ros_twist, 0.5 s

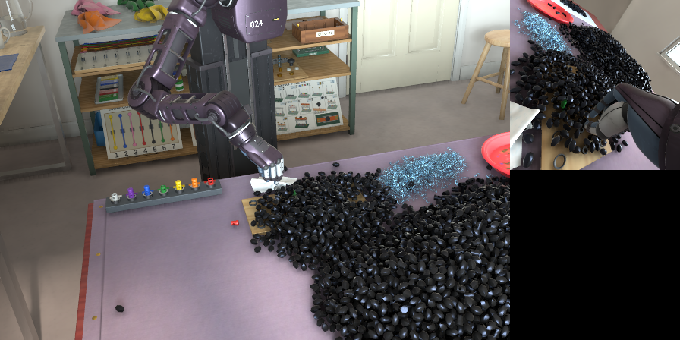R 468 -219 91, -7 11 -99, 89 45 -1, 3, tips 13 28 104, 13 50 106, 6 37 62, -9 34 55, -18 33 50. Base. Camera 1402 -781 733, -76 42 -49, 52 85 -7

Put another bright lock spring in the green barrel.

twist: {linear: {x: 0.023, y: 0.022, z: -0.041}, angular: {x: 0.02, y: 0.00, z: 0.09}}
gripper: {position: 0.003}
thumb: {thumb_x: 0.000, thumb_y: 0.000, thumb_z: 0.000}
index: {index_x: 0.000, index_y: 0.000, index_z: 0.000}
middle: {middle_x: 0.000, middle_y: 0.000, middle_z: 0.000}
ring: {ring_x: 0.000, ring_y: 0.000, ring_z: 0.000}
little: {little_x: 0.000, little_y: 0.000, little_z: 0.000}
cmd_vel: {linear: {x: 0.000, y: 0.000}, angular: {z: 0.000}}
